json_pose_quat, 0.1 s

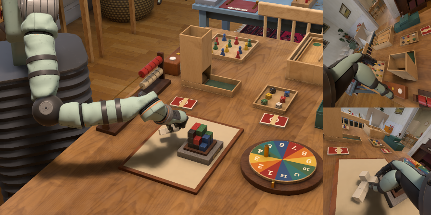R 384 -415 68, 2 42 -91, 100 -3 1, 6, tips 13 26 104, 14 53 105, 6 38 53. L 514 -3 337, 0 0 -100, -100 0 0, 81, tips 13 10 103, 18 -89 104, 3 -89 105. Base. Camera -13 -1770 1038, 21 82 -53, 96 -28 -5
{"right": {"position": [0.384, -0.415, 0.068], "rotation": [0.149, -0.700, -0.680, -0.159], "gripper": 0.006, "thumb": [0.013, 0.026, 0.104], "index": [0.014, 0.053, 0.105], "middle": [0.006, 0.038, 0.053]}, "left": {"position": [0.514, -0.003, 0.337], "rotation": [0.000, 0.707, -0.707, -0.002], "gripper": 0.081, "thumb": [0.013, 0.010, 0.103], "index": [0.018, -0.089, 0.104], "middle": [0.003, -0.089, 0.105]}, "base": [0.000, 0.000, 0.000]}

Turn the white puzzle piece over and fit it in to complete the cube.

{"right": {"position": [0.364, -0.430, 0.065], "rotation": [0.198, -0.739, -0.590, -0.257], "gripper": 0.000, "thumb": [0.015, 0.041, 0.100], "index": [0.016, 0.039, 0.100]}, "left": {"rotation": [0.000, 0.707, -0.707, -0.001]}}
